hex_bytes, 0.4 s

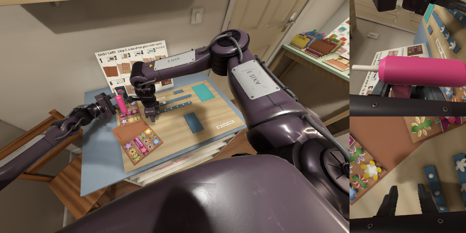R -121 543 373, 0 100 0, -9 0 100, 35. L -274 457 446, 69 11 71, 5 98 -20, 48. Base. Head -23 55. Camera 600, 0 82 57, 100 0 0

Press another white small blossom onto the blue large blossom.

60BC0C80680D7FD81BAE8800800800800800800928800800800800800
